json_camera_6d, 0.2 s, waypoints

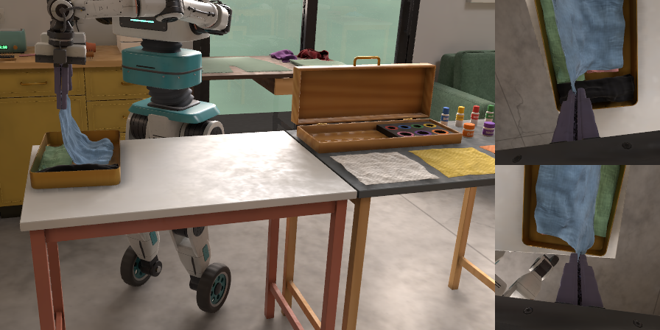R -570 -250 1804, -2 94 35, -98 5 -21, 2. L -519 -169 1590, -9 94 33, 97 1 23, 2. Base. Camera 618, 3 -94 -35
{"right": {"position": [-0.570, -0.250, 1.804], "rotation": [0.211, 0.346, -0.914, -0.977, 0.052, -0.206], "gripper": 0.002}, "left": {"position": [-0.519, -0.169, 1.590], "rotation": [-0.216, -0.344, 0.914, 0.972, 0.014, 0.235], "gripper": 0.002}, "base": [0.000, 0.000, 0.000]}

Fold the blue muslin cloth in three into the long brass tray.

{"right": {"position": [-0.554, -0.245, 1.810], "rotation": [0.213, 0.346, -0.914, -0.977, 0.052, -0.208], "gripper": 0.000}, "left": {"position": [-0.505, -0.165, 1.596], "rotation": [-0.210, -0.343, 0.916, 0.977, -0.035, 0.211], "gripper": 0.003}, "base": [0.000, 0.000, 0.000]}
